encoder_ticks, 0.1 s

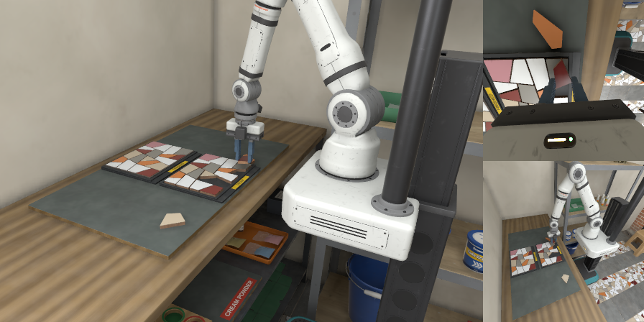R joints 13 28 137 -1 15 73, 402 -80 65, 0 -1 -100, -100 -9 0, 31. Torso joints 591. Base. Camera -115 985 573, 41 -82 -40, -89 -46 4
2197,2367,3611,2033,2214,2880,31,591,0,0,2048

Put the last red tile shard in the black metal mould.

2125,2378,3619,2055,2194,3125,25,591,0,0,2048
